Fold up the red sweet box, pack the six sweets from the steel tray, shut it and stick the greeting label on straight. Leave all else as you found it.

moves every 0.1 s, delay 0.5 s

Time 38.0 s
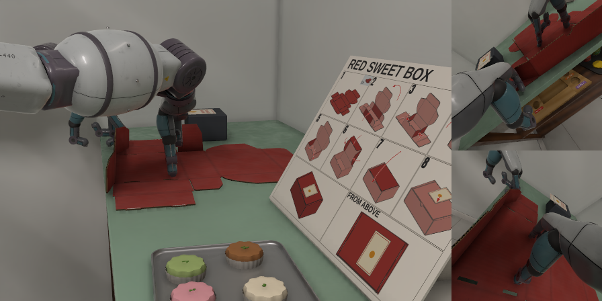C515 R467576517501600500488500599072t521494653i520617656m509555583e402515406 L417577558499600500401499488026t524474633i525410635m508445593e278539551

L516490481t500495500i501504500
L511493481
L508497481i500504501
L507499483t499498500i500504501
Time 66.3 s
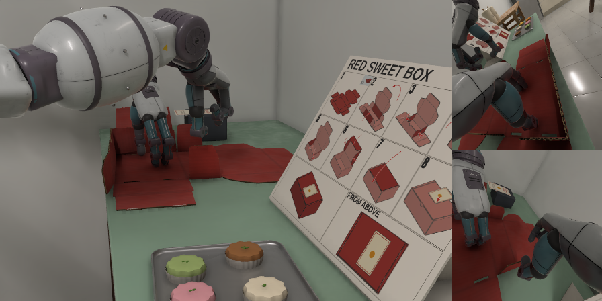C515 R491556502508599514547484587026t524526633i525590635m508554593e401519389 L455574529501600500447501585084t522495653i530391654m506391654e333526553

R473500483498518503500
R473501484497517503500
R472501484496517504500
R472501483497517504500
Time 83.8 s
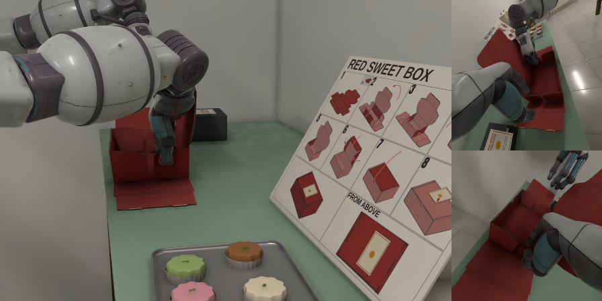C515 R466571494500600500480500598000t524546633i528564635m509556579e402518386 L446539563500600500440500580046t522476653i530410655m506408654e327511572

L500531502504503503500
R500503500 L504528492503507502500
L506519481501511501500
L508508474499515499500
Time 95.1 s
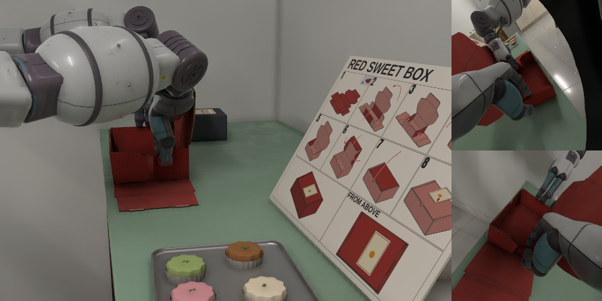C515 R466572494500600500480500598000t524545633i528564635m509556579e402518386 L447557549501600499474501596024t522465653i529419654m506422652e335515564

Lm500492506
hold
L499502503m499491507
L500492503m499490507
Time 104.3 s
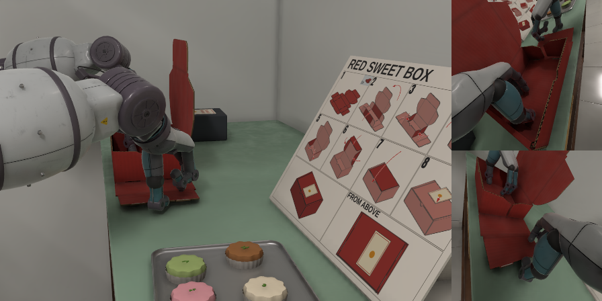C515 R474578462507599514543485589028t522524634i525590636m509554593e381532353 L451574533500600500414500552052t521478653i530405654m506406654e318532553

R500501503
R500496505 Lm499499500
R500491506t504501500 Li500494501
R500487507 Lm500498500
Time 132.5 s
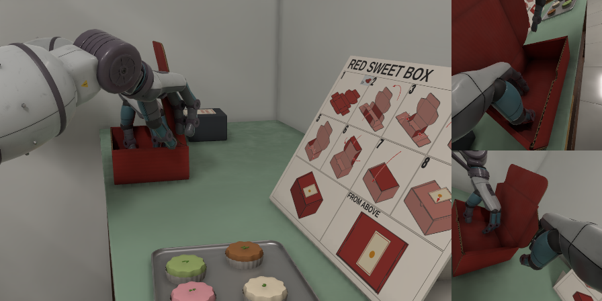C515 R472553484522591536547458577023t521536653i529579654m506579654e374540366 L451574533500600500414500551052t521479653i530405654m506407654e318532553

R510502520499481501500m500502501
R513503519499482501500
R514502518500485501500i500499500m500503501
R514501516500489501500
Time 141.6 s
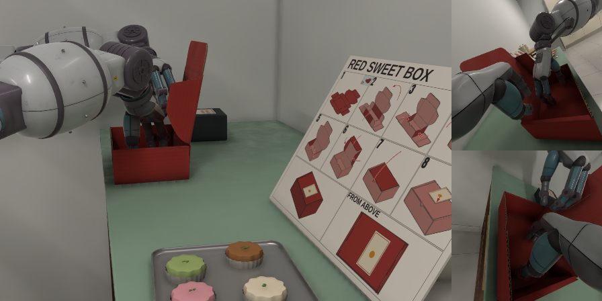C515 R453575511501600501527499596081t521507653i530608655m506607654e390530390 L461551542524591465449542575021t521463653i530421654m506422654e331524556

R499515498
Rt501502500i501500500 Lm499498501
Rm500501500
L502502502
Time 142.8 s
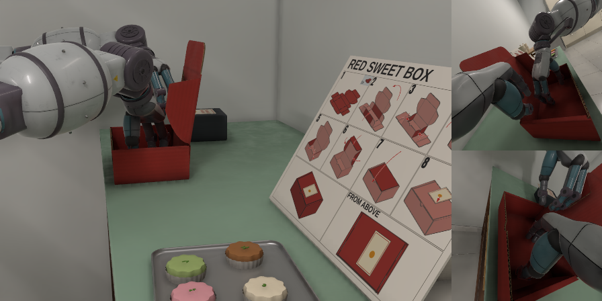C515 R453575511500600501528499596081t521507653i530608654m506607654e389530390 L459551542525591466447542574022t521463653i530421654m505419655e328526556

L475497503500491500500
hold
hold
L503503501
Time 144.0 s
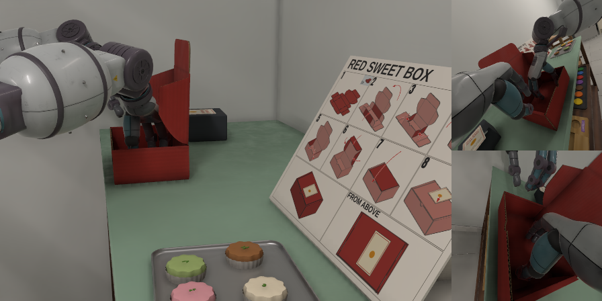C515 R453575511500600501528499596081t521507653i530608654m506607654e389530390 L437549545534591475427542554022t521463653i530421654m505421655e293534558

R499511498 L498500506501497502500t500501500i500499500m500499499
R499503498t501500501i500501501m500502501 L491496517503492505500
R499494499t501499501i500502501m500503501 L484493526504489508500
R499483500t500497500i500502500 L482491527505488508500t500501500
R500472499t500505500i500496500m500496500 L483492525505487508500
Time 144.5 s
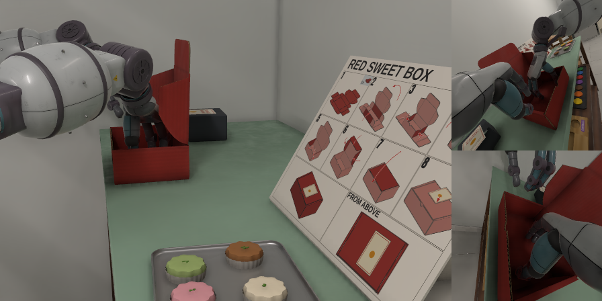C515 R453575511500600501528499596081t521506653i530608654m506607654e389530390 L437549545534591475427542554022t521463653i530421654m505421655e293534558

R499465497500500500500t500505500i500496500 L486492523503486507500e488494506
R497463492501501500500t500505500i500495500m500495500 L490492521502485505500
R493466482502503500500t500503500i500496500m500497500 L494492519501485504500
R488473469504505499500t500505500i500498500 L495491518501484504500
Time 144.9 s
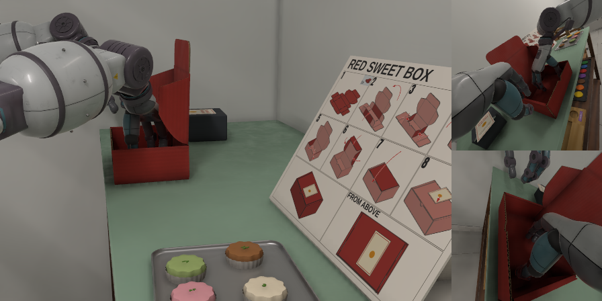C515 R453573511500600500528500596084t521506653i530610655m506610655e390530390 L432547553529594483417533546023t521464653i530420654m505420654e288531562

R484479457505507498500t500501500 L495491518501484504500
R482483450506508498500t500502500i500498500m500499500 L495490517502484503500
R481484449506508499500t500499500i500499500 L495490518502484503500
R485487450506508499500 L497493514501487503500
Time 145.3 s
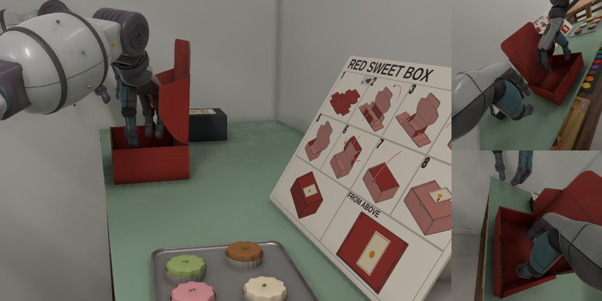C515 R452557509501600501529499596074t521511653i530606655m506605655e393527387 L426543563523597492407524528024t521464653i530420654m505420654e283528566

R494491452504507499500 L499498508501493502500
R507498454502505500500t500503500i500497500m500497500
R522504457500502501500t500504500i500498500m500498500 L500502500
R532509458498501502500t500501500i500499500
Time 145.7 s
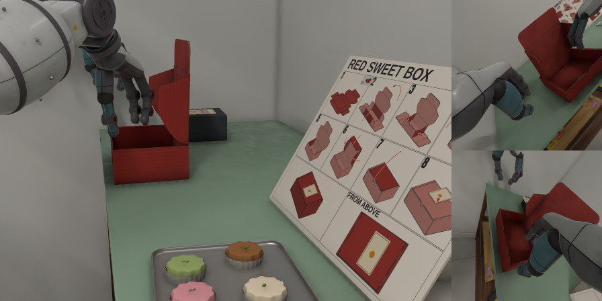C515 R446547490505599509538490592070t522514653i530603655m506604655e386531369 L424538571520598498402520505024t521464653i530420654m505420654e282528566

R536510458t500501500i500499500m500499500
R536511459498501501500
R536511459497501501500
R536510459497501501500
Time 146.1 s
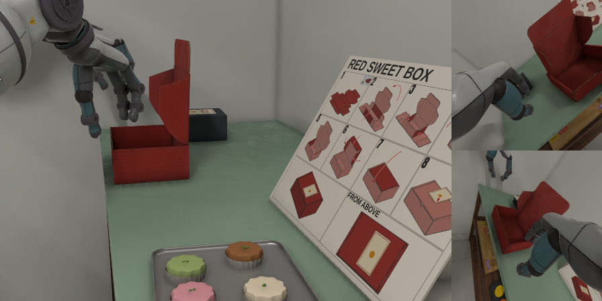C515 R446544471508599514546484587067t522514653i530602655m506602655e377533349 L423536574518598501402518496024t521464653i530420654m505420654e282528566

R537510459498501501500
R537510459498501502500
R536511459498501502500
R536510459498501501500
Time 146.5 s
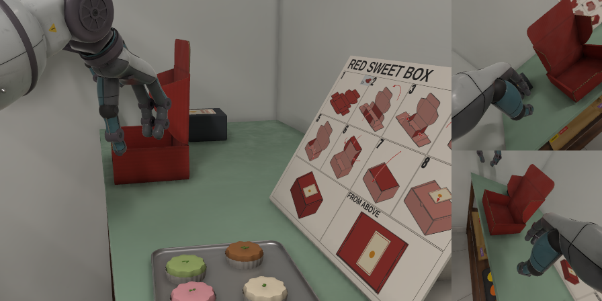C515 R461548453506599511547487587065t522516653i530601655m506601655e379527339 L423536574517598501402518496024t521464653i530420654m505420654e282528566

R536510459497501500500
R536509460497501501500
R536510460
R536510459498501501500
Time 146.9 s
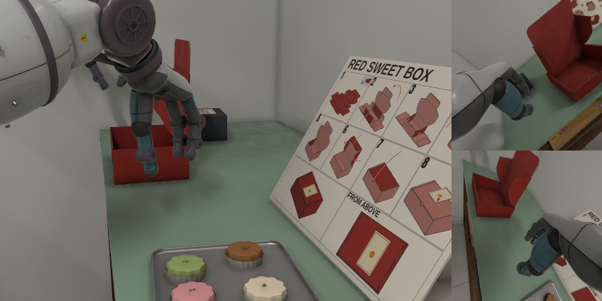C515 R477552435504600508548491587064t522516653i530600655m506601655e382521333 L423537574517598501402517496024t521464653i530420654m505420654e282528566

R536510459497501501500
R530507467
R515504484
hold
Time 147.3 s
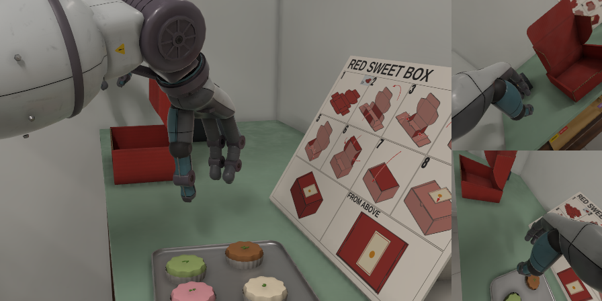C515 R493556417502600505549495587064t522516653i530600655m506601655e387516330 L423536574517598501402517496024t521464653i530420654m505420654e282528566

R499500501
hold
hold
hold
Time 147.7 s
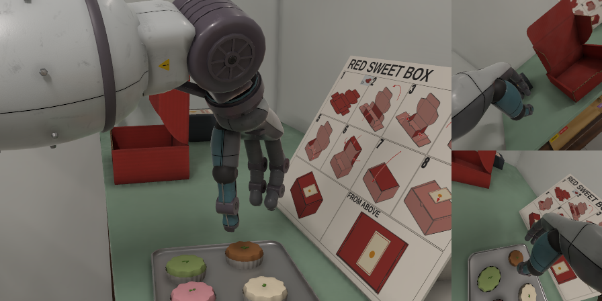C515 R506560402500600503550497587064t522516653i530600655m506601655e393511332 L424537574517598501402517496024t521464653i530420654m505420654e282528566

R499500499 L500500498
R498500499
hold
hold
L500500500
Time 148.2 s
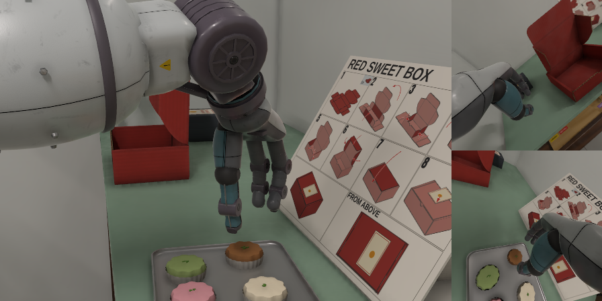C515 R506560402501600502550497587064t522516653i530600655m506601655e393510332 L423537574517598501402517496024t521464653i530420654m505420654e282528566

R500501500
R497512500
R492526501
R492532501
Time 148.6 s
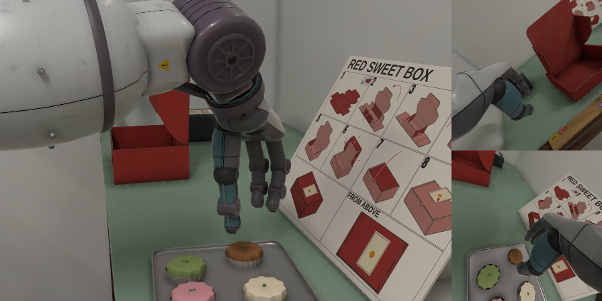C515 R506559402501600502550497587064t522516653i530600655m506601655e393510332 L423536574517598501402517496024t521464653i530420654m505420654e282528566

R496525501i500499500m500499500
R499516501t500504500i500496500m500495500
R500510500i500495500
R500505500t500504500i500496500m500496500
R500504500t500503500m500499500
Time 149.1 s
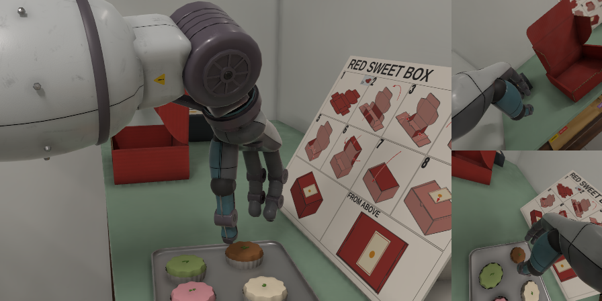C515 R504565402501600502550498586064t522516653i530600655m506601655e391512332 L423537574517598501402517496024t521464653i530420654m505420654e282528566

R500506500t500499500m499499500
R500508500t500499500i500499500
R500507500t500501500
hold
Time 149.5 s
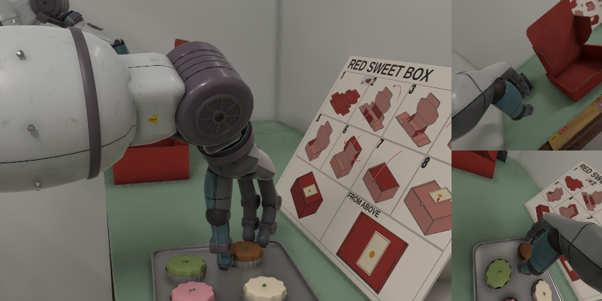C515 R503573402501600502550497587058t522519653i529597655m506597655e390515334 L423536574517598501402517496024t521464653i530420654m505420654e282528566

R499505500500500500500t499502500
R500505500
hold
R500503500
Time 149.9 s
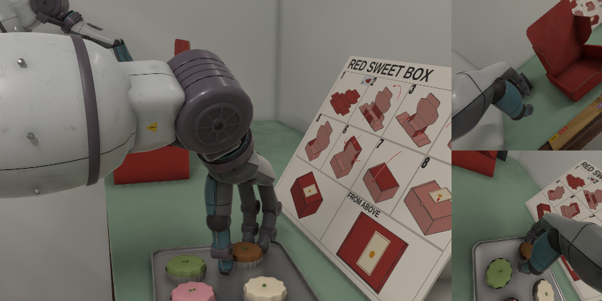C515 R504575402501600502550497586055t522520653i529595655m506595655e390516334 L423536574517598501402517496024t521464653i530420654m505420654e282528566

R500501500i500498500m500499500
Rt500504500i500495500m500495500
Rt500507500i500492500m500492500
R500501500t500511500i500490500m500490500
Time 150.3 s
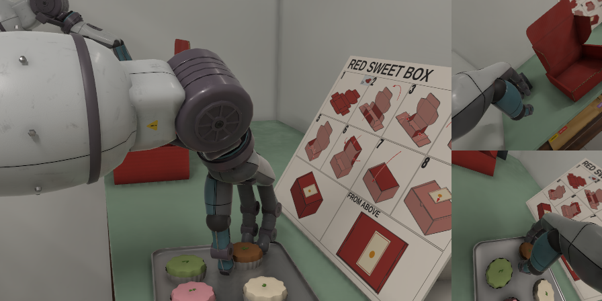C515 R503575402501600501550499586054t521521653i529595655m505595655e390515335 L423537574517598501402517496024t521464653i530420654m505420654e282528566

Rt500501500i500499500m500499500
R500501500t500504499i500498499
Rt500507498i500496498m501499498
Rt500508499
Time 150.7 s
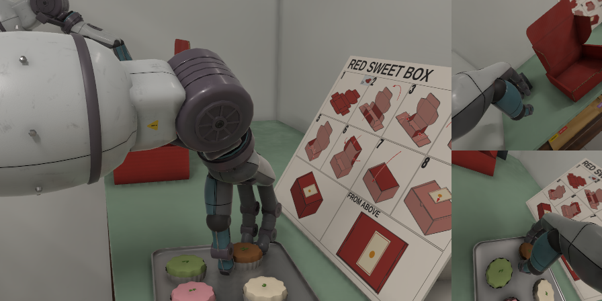C515 R503575402501600501550498586052t521521653i529593655m505593655e390515334 L423537574517598501402517496024t521464653i530420654m505420654e282528566

Rt501509499i500495499m500497499
hold
hold
R500486501
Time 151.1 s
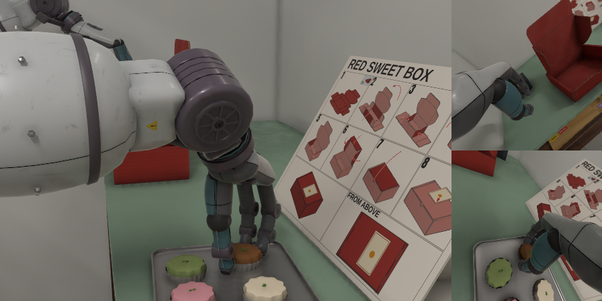C515 R503575402501600502550498586047t521522653i530589655m505590655e390515334 L423536574517598501402517496024t521464653i530420654m505420654e282528566

R499471501
R496465505
R487473511499499500500
R476482522499497499500
R468488531499495498500
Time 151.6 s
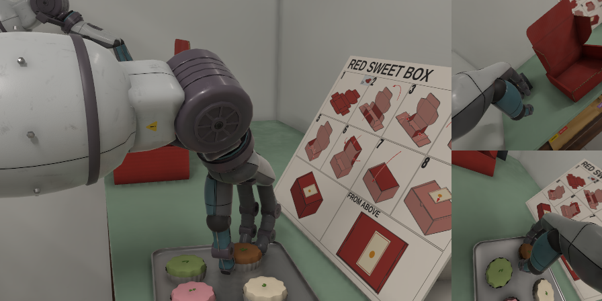C515 R503575402501600502550498586046t521523653i530588654m505589654e389515334 L423536574517598501402517496024t521464653i530420654m505420654e282528566

R463493536499495498500
R461494537498495499500
R460494538498494499500
R460495539499494498500
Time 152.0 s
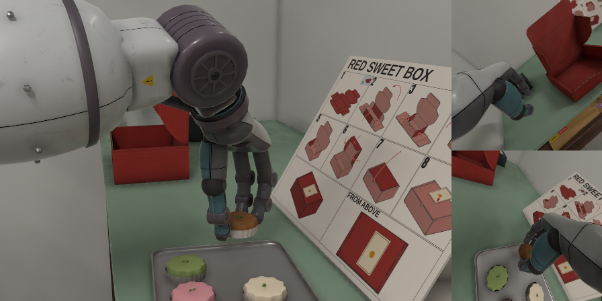C515 R501563405502600501550498587046t522523653i530588654m505589654e389513331 L423536574517598501402517496024t521464653i530420654m505420654e282528566

R460495538499495498500
R459495537499495499500
R460494538499494499500
R460494538499494499500
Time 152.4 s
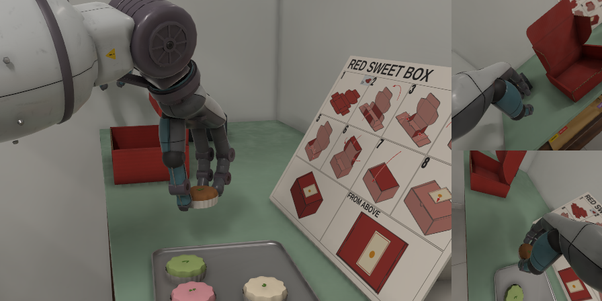C515 R486558419505600499544499590046t522523653i530588654m505589654e385516328 L423536574517598501402517496024t521464653i530420654m505420654e282528566

R460494538499495498500
R460494538498495498500
R459495538498494499500
R461494538499494499500
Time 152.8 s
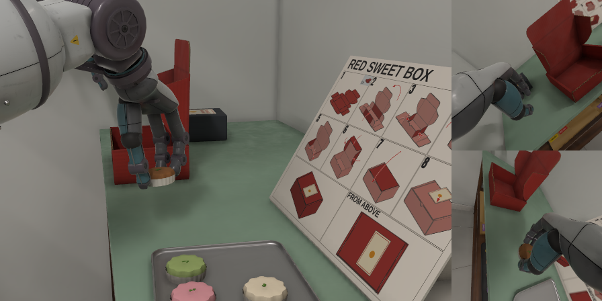C515 R468556435508600497536499593046t522523653i530588654m505589654e382520330 L423536574517598501402517496024t521464653i530420654m505420654e282528566

R466496540499495499500
R474497543499496499500
R488499547
R501500551500499500500
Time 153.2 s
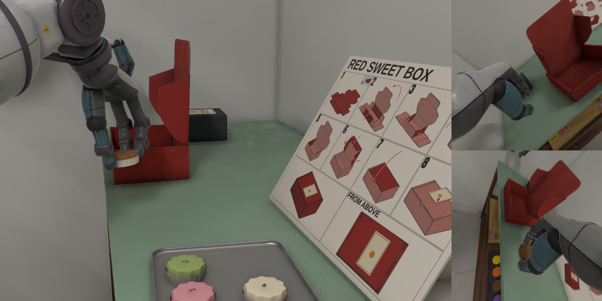C515 R451553451512599496529501596046t522523653i530588654m505589654e381524336 L423536574517598501402517496024t521464653i530420654m505420654e282528566

R508502553
R510503553
R511503552
R513505549
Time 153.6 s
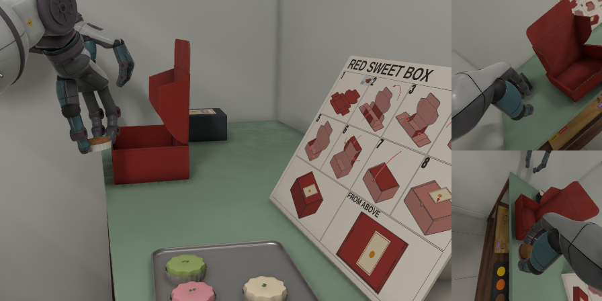C515 R436551468514599495522502598046t522523653i530588654m505589654e382528347 L423536574517598501402517496024t521464653i530420654m505420654e282528566

R518508542
R523512533
R530517522
R534521514
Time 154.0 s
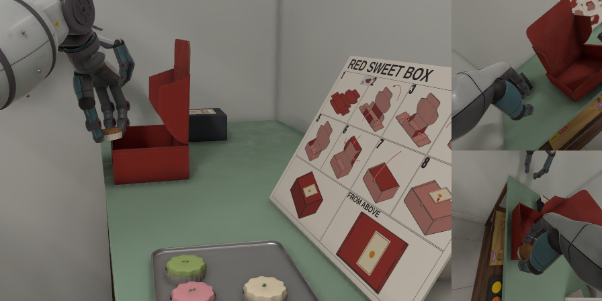C515 R439552491514599494521503598046t522523653i530589654m505589654e388530368 L423537574517599501402517496024t521464653i530420654m505420654e282528566

R532525508
R526526505
R516526502
R507524501
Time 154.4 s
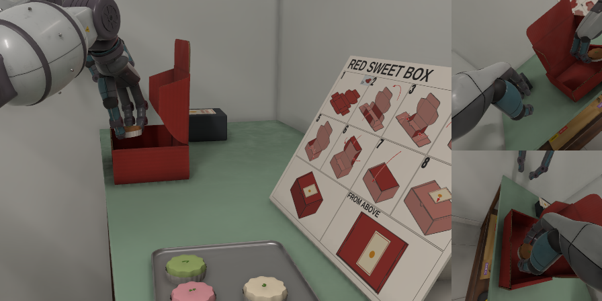C515 R446555509514599494521503598046t522523653i530589654m505589654e392528386 L423537574517598501402517496024t521464653i530420654m505420654e282528566

R502521499
R500517498
R500510499
hold
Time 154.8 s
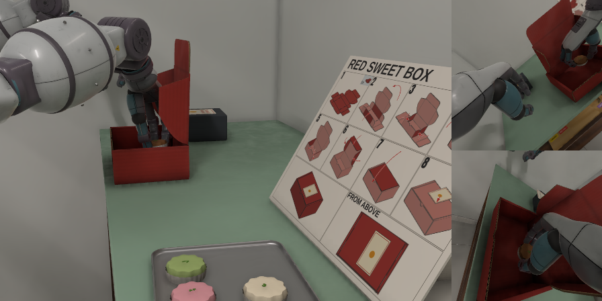C515 R458565514514599494521503598046t522523653i530589654m505589654e395525394 L423537574517598501402517496024t521464653i530420654m505420654e282528566

hold
hold
Rt500506499i500497500
Rt500502500i500499500m500499500
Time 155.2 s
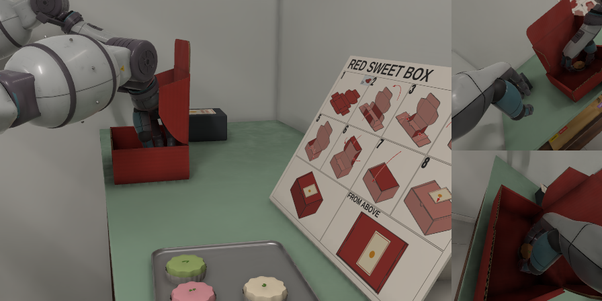C515 R460574515514599495521502598046t522523653i530588654m505589654e393526395 L423536574517598501402517496024t521464653i530420654m505420654e282528566

Rt501500500i500501500m500501500
Rt500499500
Ri500502500m500502500
Ri500503500m500502500
Rt500498500i500505501m500503500
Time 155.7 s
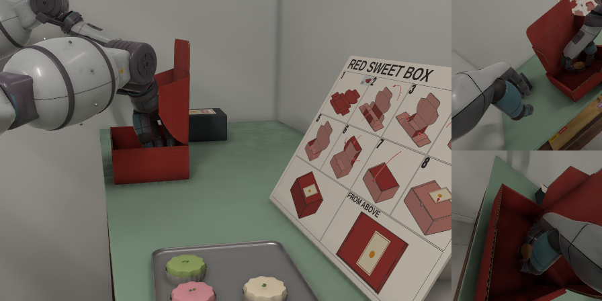C515 R460574515514599496521501598046t522523653i530588654m505589654e393527395 L423537574517598501402517496024t521464653i530420654m505420654e282528566

Ri500506501
Ri500506501
Rt500500499i500507501
R501500499t500501500
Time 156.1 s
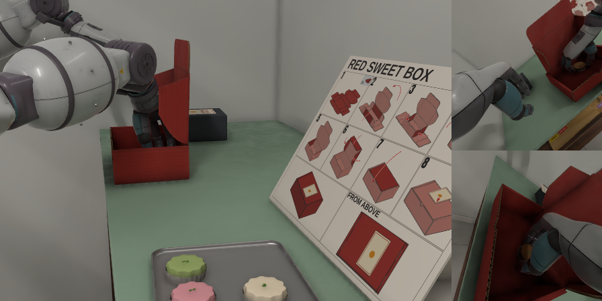C515 R460574515514599496521501598049t522520653i530588654m505590654e393527395 L423537574517598501402517496024t521464653i530420654m505420654e282528566

R499487499i501507501
R496472499i501505500
R486464496i500501500m500502500
R476468493t500501500i500499500
R468473489
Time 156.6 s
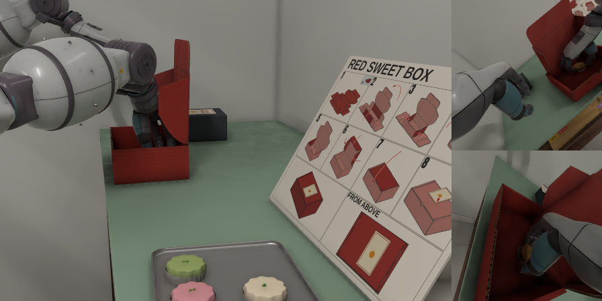C515 R460574515514599495521501598052t522519653i529589654m505593654e393527394 L423536574517598501402517496024t521464653i530420654m505420654e282528566

R466475484t500499500i500501500m501503500
R470482474t500495500i500505500m501505500
R476488463
R482493454
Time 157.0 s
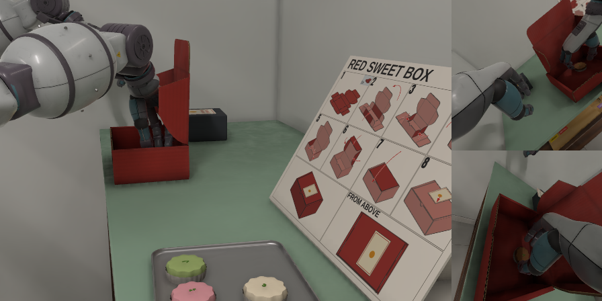C515 R457565514515599495521502598055t522520653i530596654m505594654e394526392 L423536574517598501402517496024t521464653i530420654m505420654e282528566

R486496449t500499500
R488498447
R490498447
R494499448499501501500
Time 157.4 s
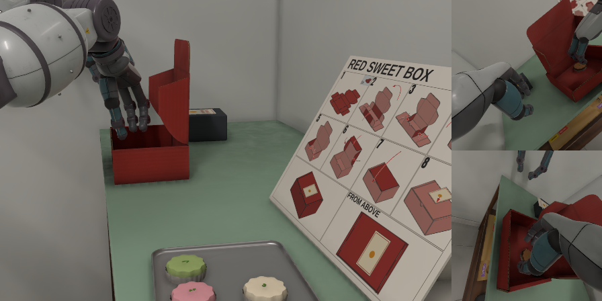C515 R444554507515599495521501598059t522519653i530597655m506598654e391529383 L423536574517598501402517496024t521464653i530420654m505420654e282528566

R499500449499502501500
R511502451500505501500
R523503455501508502500
R531504457501509502500
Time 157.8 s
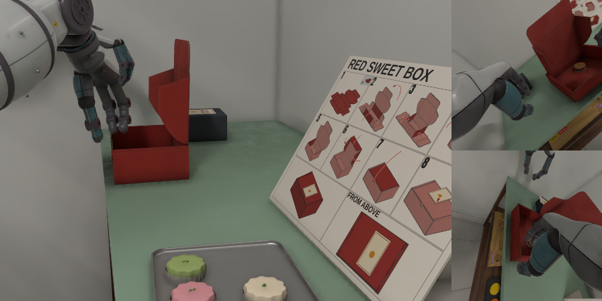C515 R437551486515599496521501598064t522516653i530600655m506600654e386530363 L423536574518598501402518496024t521464653i530420654m505420654e282528566

R534505458501510502500
R535504458501510502500
R534504458501510501500
R534504459502510501500
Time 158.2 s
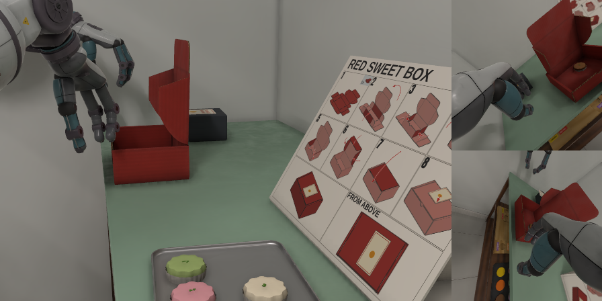C515 R438551464515599495524501597064t522516653i530600655m506600654e380528343 L423536574518598501402518496024t521464653i530420654m505420654e282528566

R534505459502511501500
R535504459501511501500
R535504459501510501500
R535504459501510501500
